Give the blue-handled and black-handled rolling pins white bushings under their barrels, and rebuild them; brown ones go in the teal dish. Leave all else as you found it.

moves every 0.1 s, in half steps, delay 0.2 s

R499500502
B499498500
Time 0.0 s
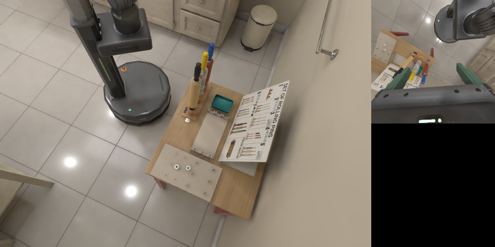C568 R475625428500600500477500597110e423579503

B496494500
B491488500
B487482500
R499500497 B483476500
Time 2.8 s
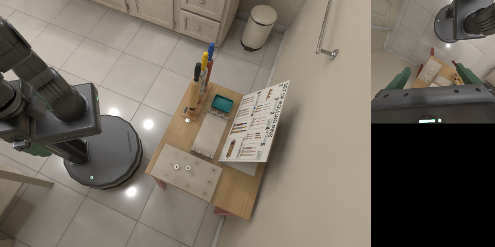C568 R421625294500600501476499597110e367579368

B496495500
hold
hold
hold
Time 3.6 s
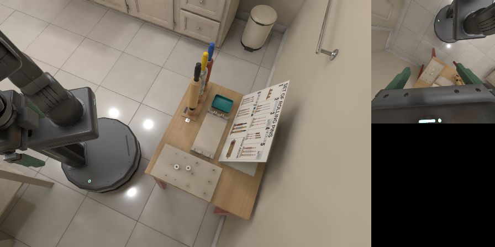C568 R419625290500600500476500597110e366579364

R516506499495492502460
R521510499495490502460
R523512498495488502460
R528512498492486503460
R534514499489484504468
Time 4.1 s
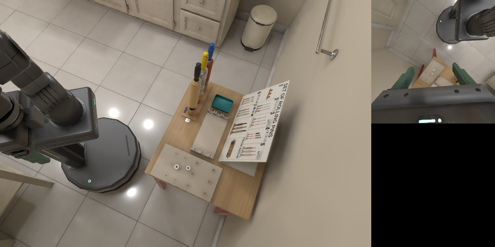C568 R423627290499600497471502596071e367579363

R540518500488480505500
R549520500487474505500
R559522502485470504500
R568524507482466505500
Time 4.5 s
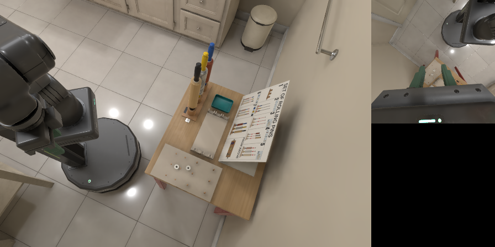C568 R431630289496599489458508590038e369579361

R578526514479460506500
R586528520477454506500
R594528531475448506500
R602528541475444506500
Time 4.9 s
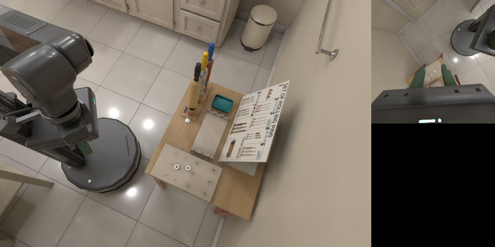C568 R446636290497597475434517573038e373579358

R610526556473440505500
R612526571471436506500
R611526588471432504500
R609526600472430502500
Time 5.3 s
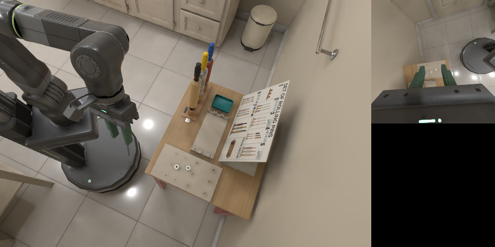C568 R469642300507590457409524535038e381579357

R603526613474430503500
R593526624474432503500
R579524630475434501500
R566524633477436502500
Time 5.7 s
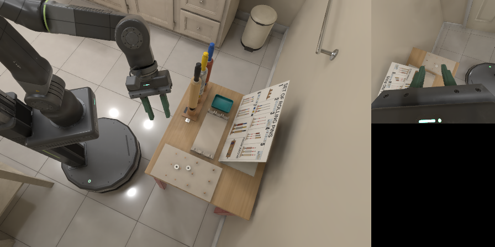C568 R492648322529580448404522481038e388580360

R552524630479442501500
R543522626482446500500
R529520612487452500500
R521518602488456501500
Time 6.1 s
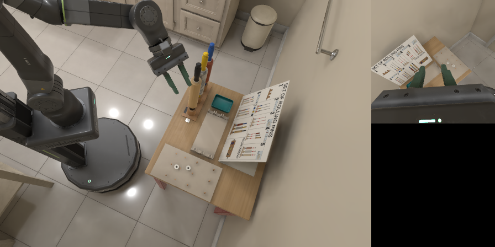C568 R506653350550572452423513438038e393581365

R512516588488462501500
R506514579491470500500
R503510566494474499500
R502510555496478500500
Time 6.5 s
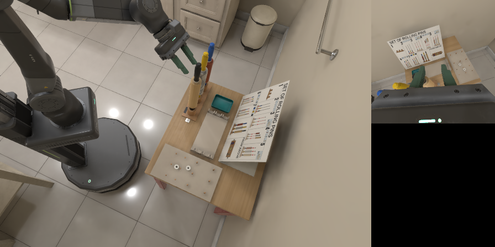C568 R511657371563568463445504417038e394582369

R500510545496482500500
R497508538496484500500
R497504523
hold
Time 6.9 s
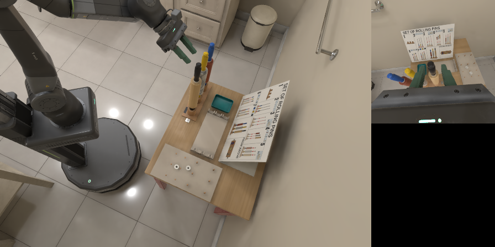C568 R512659383568567470458501409038e395582371

R499498497500500500500
hold
R499500497
R506506492
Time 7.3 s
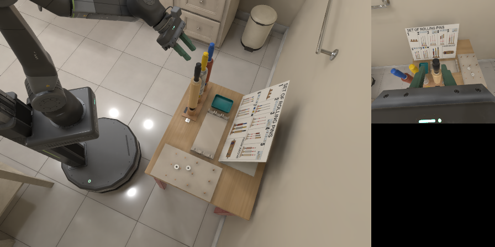C568 R512660385569567471461500408038e395582371

R515514483
R529526477
R536534476
R532530480
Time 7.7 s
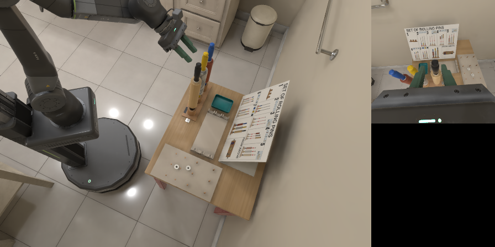C568 R514662382568567471461500408038e399583371

R520520487
R509508495500500500500
hold
hold
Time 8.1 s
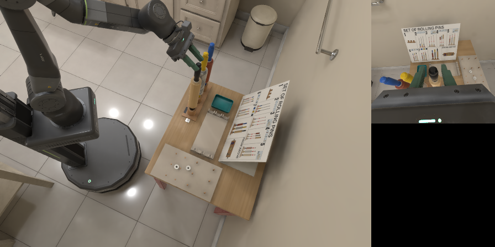C568 R520668379568567471461500408038e405585372

R496500498500500500462
hold
hold
hold
hold
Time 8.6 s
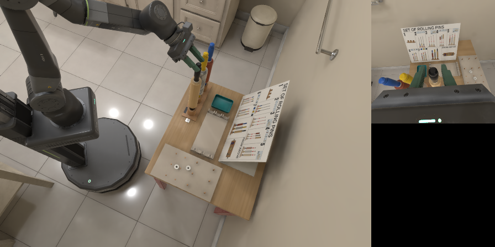C568 R521668379568567471461500408032e405585372

hold
R496498500
R489498504499500497500
R483496507498500495500
R479494507
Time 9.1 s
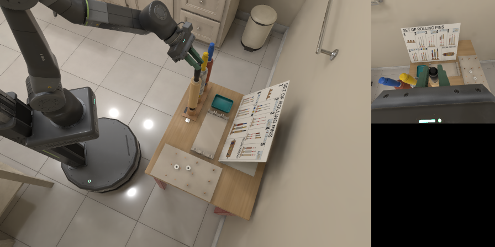C568 R520668379568567471461500408020e404585372

R481488506499500497500
R487478505
R490474502
R494470499503500504500
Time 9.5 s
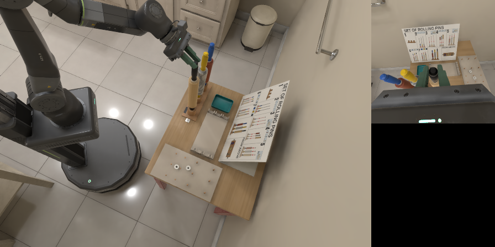C568 R517667380570565470461500408020e401584372

R498470499504500506500
R500482500
R500494500
hold
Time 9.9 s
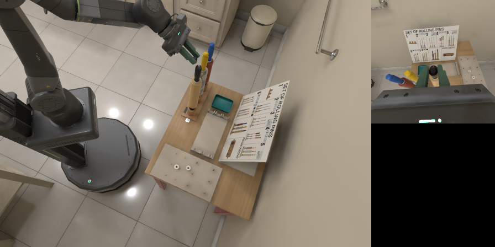C568 R516661381568567471461501408020e398583371

hold
hold
R498498499
R496498498
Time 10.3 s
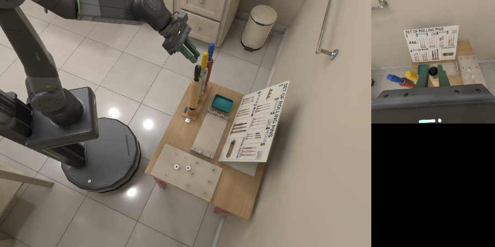C568 R516661381568567471461500408020e398583371

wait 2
R498498499
hold
R498500499
R491510496
R479526492
R466552488500502500500
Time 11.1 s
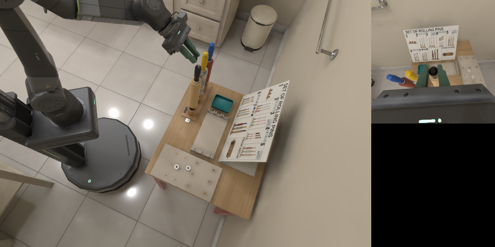C568 R516661380568567471461500408020e398583371

R457574483
R460590478
R465596476500502500500
R477582480
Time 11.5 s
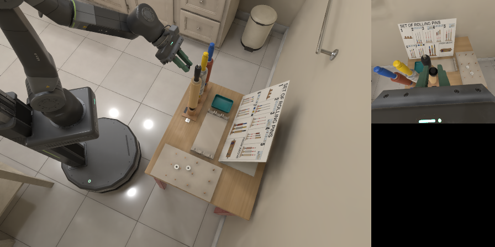C568 R508676377568567470460500408020e399583371

R488562483
R492552485
R491550487502502501500
R494550486
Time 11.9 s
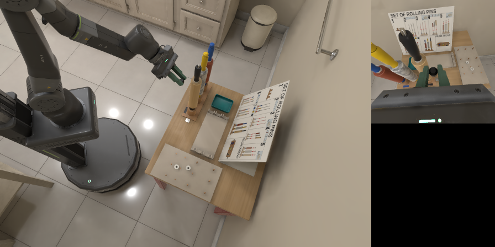C568 R505691373568567469459500409020e407586371

R495550484500502500500
R495550484
R495556484500502500500
R495574478
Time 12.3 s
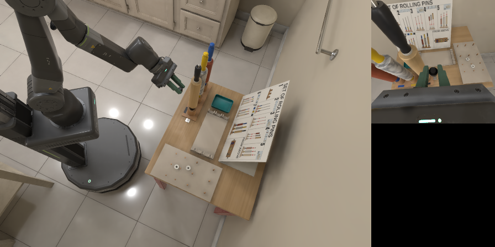C568 R504702370567567469458500409020e416589371

R495592473500502500500
R494602471500504500500
R492604471
R492604471500502500500
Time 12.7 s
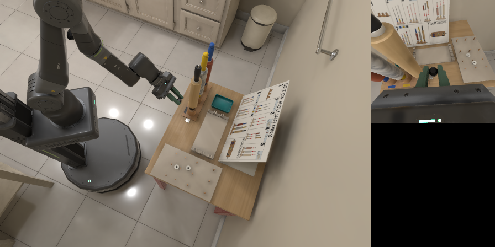C568 R503721365567567467456500410020e433598369

R489602472500502500500
R488602474500502500500
R488604479500502500500
R491602482500502500500
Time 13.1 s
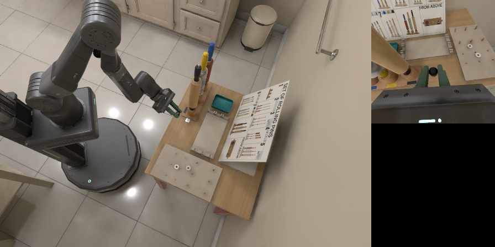C568 R501744359566567466454500411020e453615365

R493598488500502500500
R495584493
R496568498
R497544501
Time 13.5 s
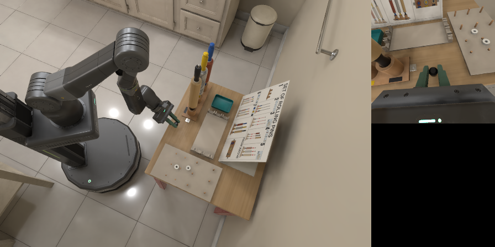C568 R500765356565567465453500412020e467636363

R497524501
R499510502
R500502500
hold
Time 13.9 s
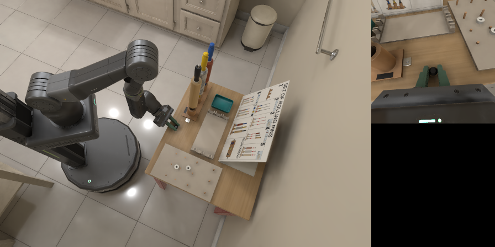C568 R499772356566567465453500412020e471643363

hold
R500500500
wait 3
R498500499500500500518
hold
hold
R499498502
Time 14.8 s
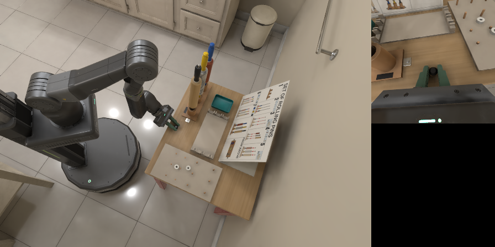C568 R500772356566567465453500412020e471643363

R496494505
R487486509
R473474514
R459458520
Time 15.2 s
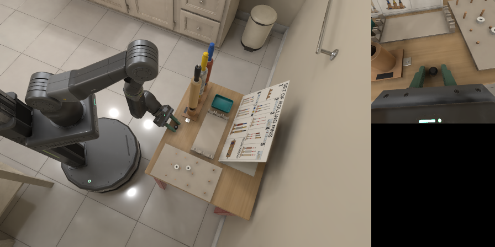C568 R499771356565567465453500412038e470642364

R457448524500500500506
R473444523
R492436521
R508418524500498500500
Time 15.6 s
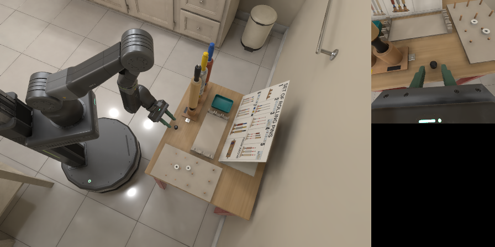C568 R491762361566567465453500412038e464632370

R515402529500496500500
R519394529500494500500
R520394528500494500500
R521394526500496500500
